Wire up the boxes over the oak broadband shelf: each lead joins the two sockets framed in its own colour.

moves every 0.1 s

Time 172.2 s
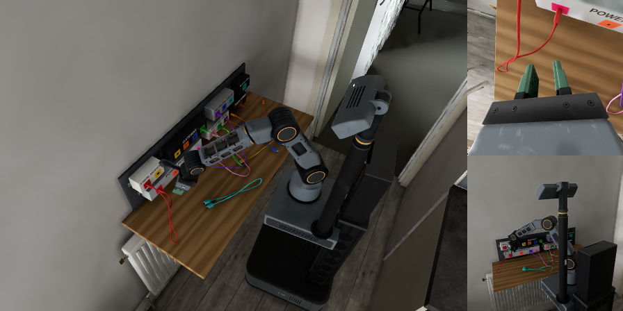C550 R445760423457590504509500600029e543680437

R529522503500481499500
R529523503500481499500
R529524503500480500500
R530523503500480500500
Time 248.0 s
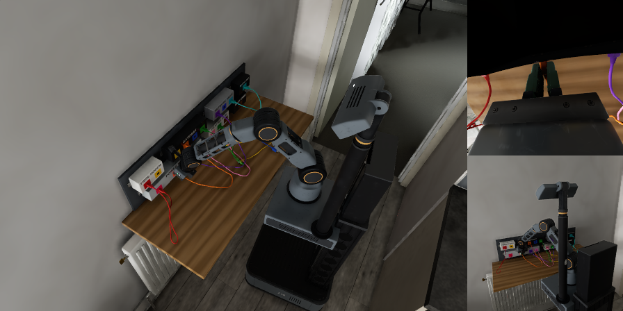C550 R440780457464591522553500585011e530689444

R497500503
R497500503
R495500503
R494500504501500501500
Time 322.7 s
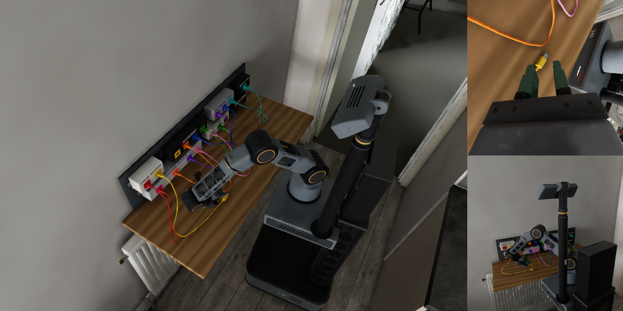C550 R485784433546569555574436519029e525696426

R502500501496508517500
R502500501497508518500
R502499502497508518500
R501499502497509518500
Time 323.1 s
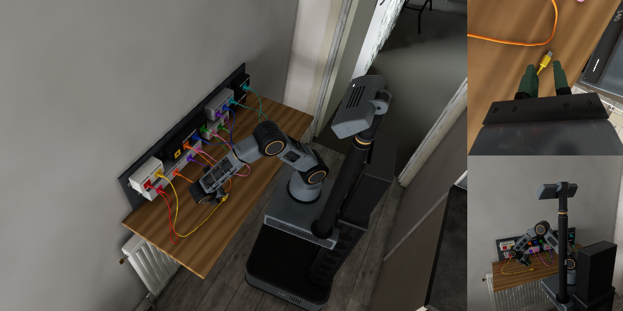C550 R485784434533582547590457512029e532689429

R501500502498509518500
R501500501499508518500
R501499501499508517500
R501498502500507516500
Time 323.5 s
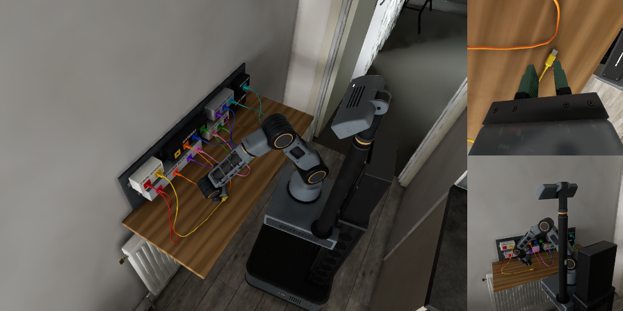C550 R486784434517589542598481501029e539683432

R502499503500507515500
R502500502500505512500
R501502502500504508500
hold
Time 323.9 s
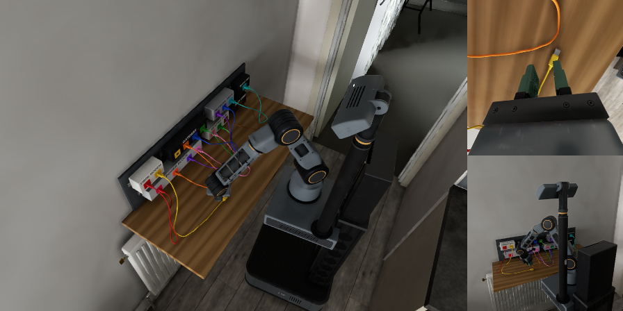C550 R486784435504591541600499493029e544680433

hold
hold
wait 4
R501501500501503501497
R502502500501506501500
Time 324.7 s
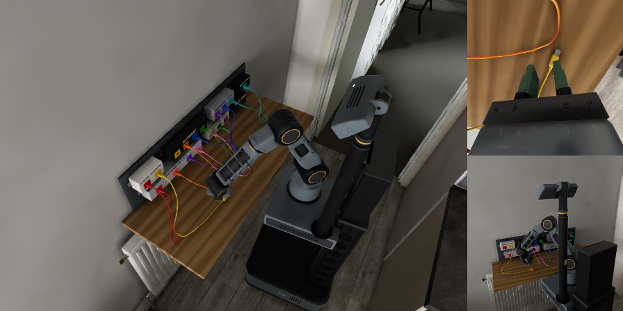C550 R487784435504591542600500491029e544681433

R502502500500509500500
R502503500500512500500
R503504500500514500500
R503505500500515500500
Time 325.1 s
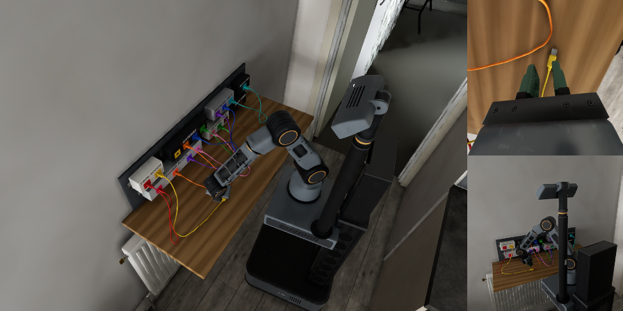C550 R488786435510591541597500475026e542682432

R503505500500515500500
R503505500501516500500
R503506500501516500500
R503508500500515500500
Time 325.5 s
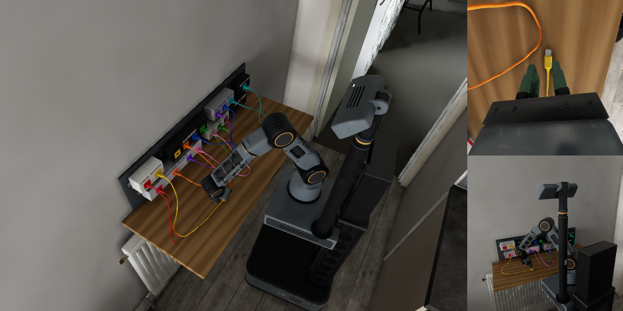C550 R489788435520590539589501454026e538684432

R503511500500513500500
R502513500500510500500
R501514499500506500500
R500514500
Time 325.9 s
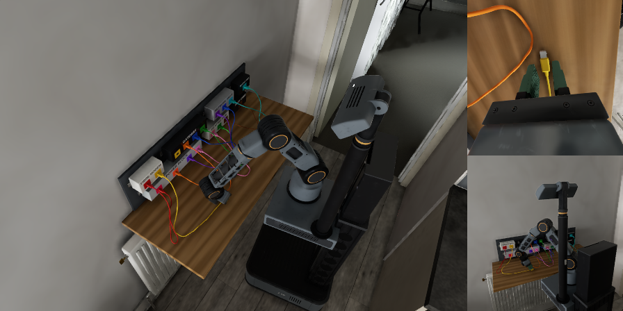C550 R490793435525590535581500441026e535687432

R500511500
R500507500500500500500
R500503500
R500501500
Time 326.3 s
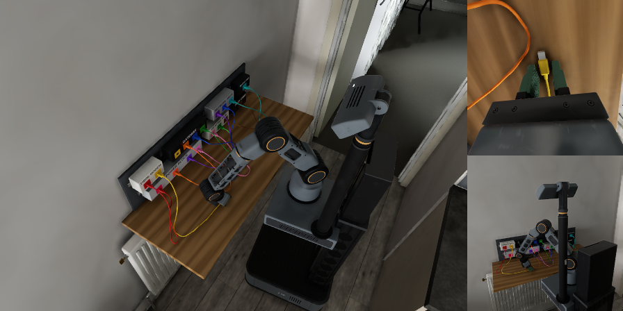C550 R490796435525590535581500441026e533688432

R500501500500500500474
hold
hold
hold
hold
